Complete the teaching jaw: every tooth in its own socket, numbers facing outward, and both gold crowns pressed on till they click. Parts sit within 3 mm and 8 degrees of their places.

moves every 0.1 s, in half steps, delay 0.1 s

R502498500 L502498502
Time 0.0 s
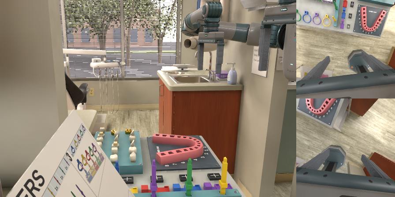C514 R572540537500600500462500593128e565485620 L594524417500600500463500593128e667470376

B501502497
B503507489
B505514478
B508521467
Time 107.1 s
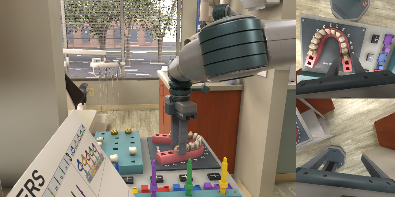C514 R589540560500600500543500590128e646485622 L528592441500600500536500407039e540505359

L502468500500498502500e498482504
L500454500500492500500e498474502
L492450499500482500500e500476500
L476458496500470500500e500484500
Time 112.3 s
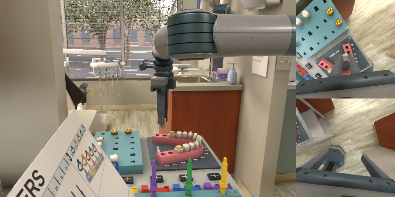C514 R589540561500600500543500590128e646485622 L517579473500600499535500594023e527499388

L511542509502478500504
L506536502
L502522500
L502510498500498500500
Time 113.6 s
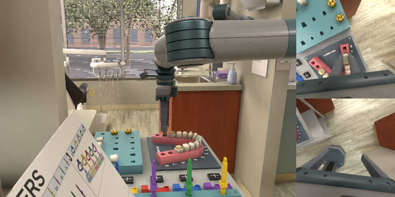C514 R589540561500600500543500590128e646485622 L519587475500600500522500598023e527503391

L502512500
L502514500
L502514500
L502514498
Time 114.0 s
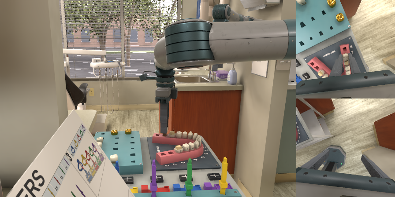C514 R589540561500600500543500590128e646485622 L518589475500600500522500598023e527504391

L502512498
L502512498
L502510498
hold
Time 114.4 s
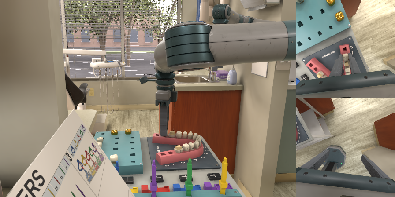C514 R589540561500600500543500590128e646485622 L518591475500600500522500598023e527506391

hold
hold
hold
L502498500500500500516
hold
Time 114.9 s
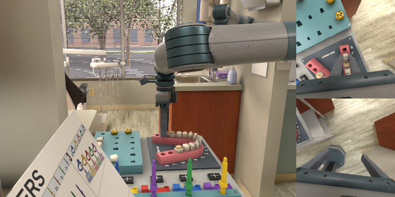C514 R589539561500600500543500590128e646485622 L519592474500600500522500598023e527506391

hold
hold
L502492498
L502480498
L500464498500504500500
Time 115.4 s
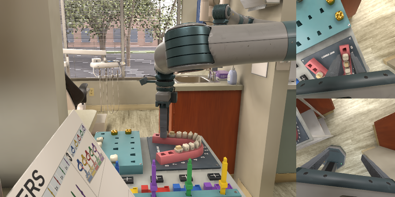C514 R589540561500600500543500590128e646485622 L519592475500600500522500598039e527506392

L496452496500510500500
L483452491500522500500
L465462482500534500500
L444476470500542500500e503486488
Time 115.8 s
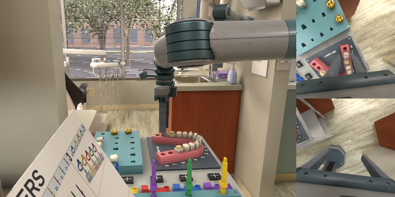C514 R589539561500600500543500590128e646485622 L518586474500600500527500596039e527503390

L427488461500548500500e503486486
L417494456500548502500e505492482
L413498454500550502500
L413498454500548502500
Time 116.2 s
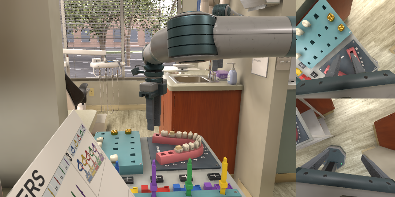C514 R589540561500600500543500590128e646485622 L507583469501600500551500586039e528500387

L411500454500550502500
L411498454500550502500
L411498454500550502500
L413496454500548502500
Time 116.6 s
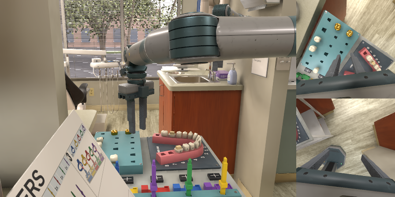C514 R589540560500600500543500590128e646485622 L491583461501600500573500568039e528501385

L413498456500548502500
L413498456500548502500e492502526
L411498456500550502500
L417500458500550502500
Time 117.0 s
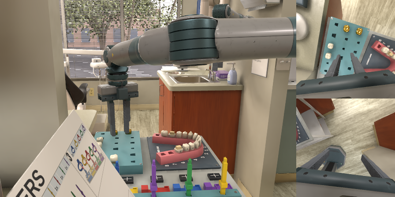C514 R589539560500600500543500590128e646485622 L476583454501600500589499545039e528502387

L426504463500550502500
L444518470500544502500
L465536480500536504500
L483544489500524504500
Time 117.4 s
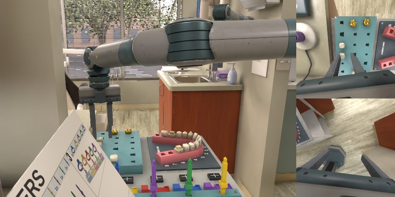C514 R589539560500600500543500590128e646485622 L463584447501600500598499518039e527504391

L494540496500514502500
L500526498
hold
L502504500500500502500
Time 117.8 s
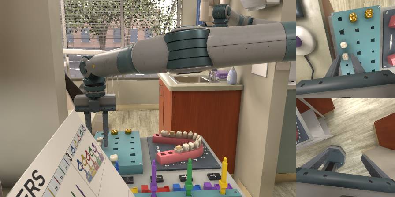C514 R589539560500600500543500590128e646485622 L461591446501600500600499507039e527508393

hold
hold
hold
L502496500500500500483
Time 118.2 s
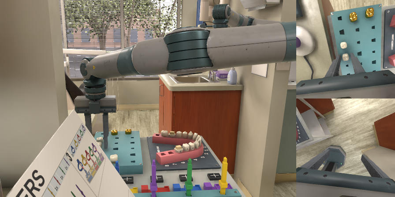C514 R589539560500600500543500590128e646485622 L461592446500600500600500507039e527508393

hold
hold
hold
L504496500
L504484500
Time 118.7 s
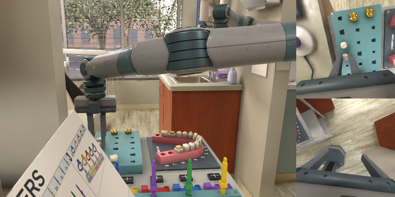C514 R589539560500600500543500590128e646485622 L461592446500600500600500507024e527508393

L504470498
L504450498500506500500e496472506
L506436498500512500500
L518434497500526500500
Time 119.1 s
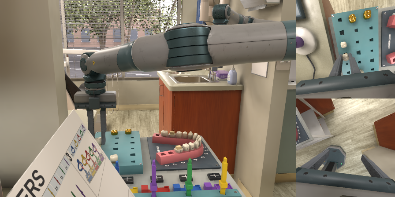C514 R589539560500600500543500590128e646485622 L461587446500600500600500506024e527506392

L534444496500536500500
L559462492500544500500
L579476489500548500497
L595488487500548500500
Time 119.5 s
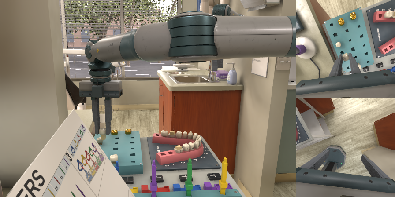C514 R589540561500600500543500590128e646485622 L467578445500600500599500485025e528500387

L603494485500550498497
L607496485500550498500e522494437
L607498485500550498500e522496443
L607498487500550498500e526496448
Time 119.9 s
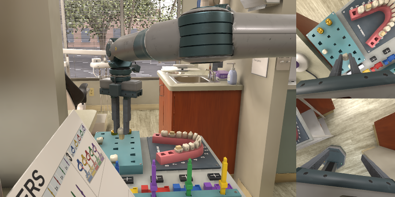C514 R589539560500600500543500590128e646485622 L483577443499600500591501458024e532500374

L607500487500550498500e525496452
L605498487500550498500
L605498487500550498500
L605498485500550498500
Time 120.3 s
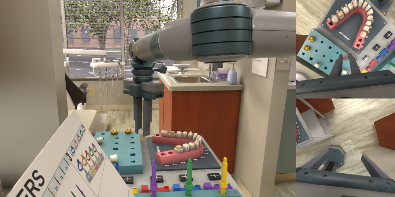C514 R589540560500600500543500590128e646485622 L500577441499600500575501433024e536498365

L603500487500550498500
L591508488500550498500
L573520491500548498493
L551534493500542498500
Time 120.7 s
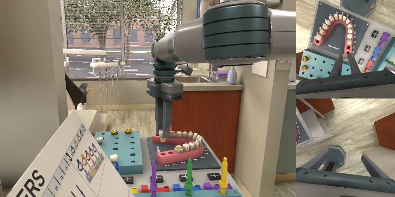C514 R589539560500600500543500590128e646485622 L516578439499600500552501415024e540499358

L530544496500532498500
L514542499
L506532500
L504518500500502500500
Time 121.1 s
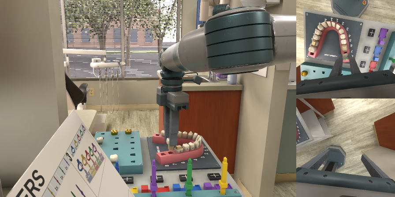C514 R589539560500600500543500590128e646485622 L521585438500600500537500407023e541502356

hold
hold
L502498500
hold
hold
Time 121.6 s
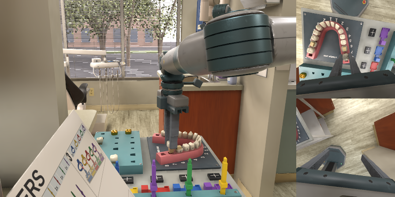C514 R589539560500600500543500590128e646485622 L521587438500600500537500407023e541503356

hold
L500498500
L500502500
L502506500
L502510500
L502512500
L502512500
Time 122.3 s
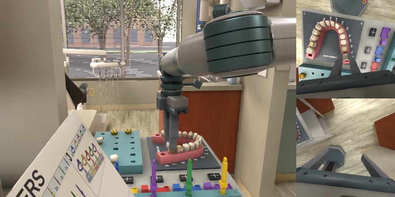C514 R589539560500600500543500590128e646485622 L521588438500600500537500407023e541504357

L502512500e495500508
L502514500
L502514498
L502512498
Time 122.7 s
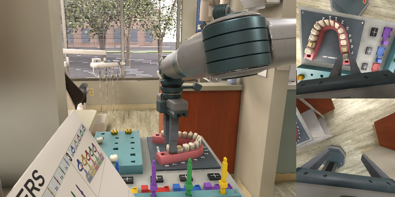C514 R589539560500600500543500590128e646485622 L521590438500600500537500407023e541504357

hold
L502502500
L502500500
hold
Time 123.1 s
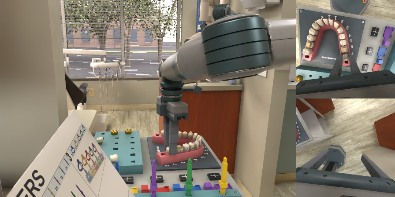C514 R589539560500600500543500590128e646485622 L521592438500600500537500407023e541504357

hold
L502498500500500500515
hold
hold
hold
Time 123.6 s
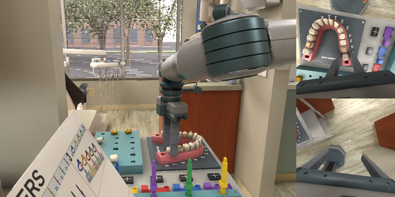C514 R589540560500600500543500590128e646485622 L521592438500600500537500407038e541505357

L502492500
L502480500
L500464500500496502500
L498452498500490502500
L486452495500478500500
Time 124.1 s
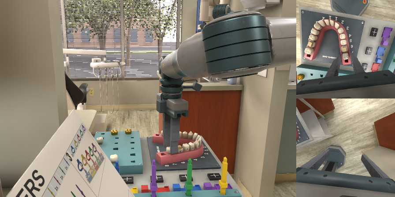C514 R589539560500600500543500590128e646485622 L521589438500600500538500407038e541504357

L471462490500466500500
L453476485500458500500
L441488480500454500500
L437494478500452500500
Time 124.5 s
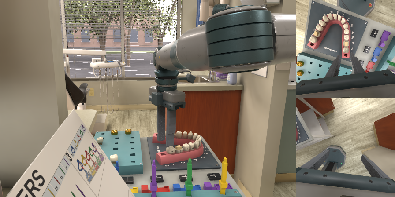C514 R589539560500600500543500590128e646485622 L516583436500600500555500416038e542501356

L435498477500452500500
L437498478500450500500e491494513
L437498480500450500500
L435496479500452502500
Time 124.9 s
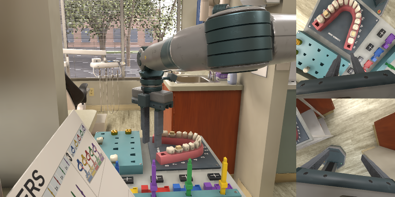C514 R589539560500600500543500590128e646485622 L505583432501600500576500435038e541501356

L435496477498452502500
L435498477498452502500
L435498477500450500500
L435498477500452502500
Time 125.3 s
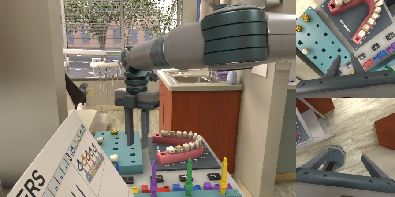C514 R589539560500600500543500590128e646485622 L493583429500600500591499459038e540501358

L435498477500452502500
L439500478500452502500
L443506480500450502500
L455518485500456502500
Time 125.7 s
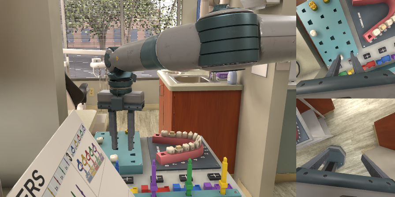C514 R589539560500600500543500590128e646485622 L482583425501600500599500486038e538502361

L471534490500464502500
L484542495498476500500e493514518
L494538498e495512514
L500526500500494500500e493508514
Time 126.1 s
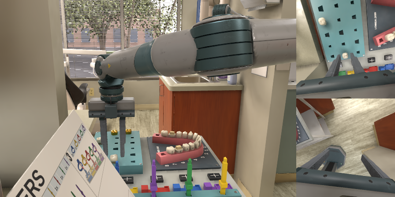C514 R589540560500600500543500590128e646485622 L477589423501600500600499506038e537504364

hold
L502504500
L502500500
hold
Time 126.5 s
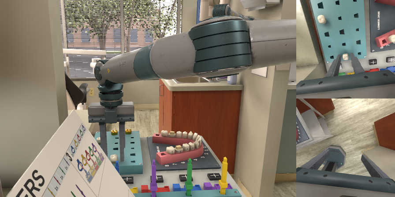C514 R589539560500600500543500590128e646485622 L477591423501600500600499508038e536505365

hold
L502498500500500502483
hold
hold
L504496500500500500497
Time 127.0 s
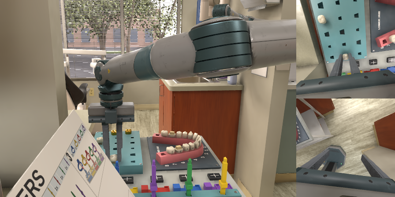C514 R589539560500600500543500590128e646485622 L477592423500600500600500508023e537505365

hold
L502496500500500500496
L502496500500500500508
L502484500
L502470500
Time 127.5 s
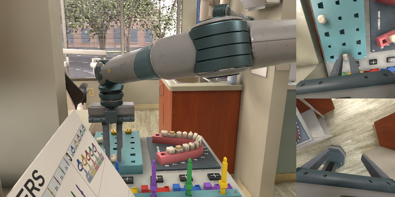C514 R589539560500600500543500590128e646485622 L477591423500600500600500508022e537505365

L504450502500494500500
L506436504500488500500
L513436515500476500500
L520444527500464500500
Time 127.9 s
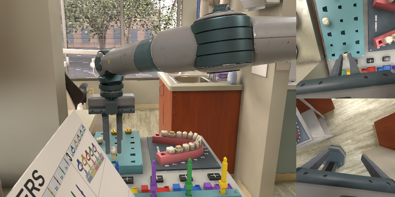C514 R589539560500600500543500590128e646485622 L477584424500600500599500512022e537502364

L535460549498456500500
L545474567498452498500e486488525
L557488580500452498500e482492535
L560494586500450498500e483494539
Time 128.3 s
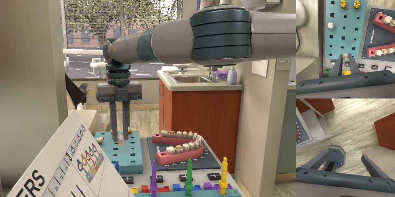C514 R589539560500600500543500590128e646485622 L483578432500600500593500536022e536500365

L562496589500450500500e479498545
L564496591500450500500e479498549
L564496591500450500500e478500551
L564498591502450498500e478500555
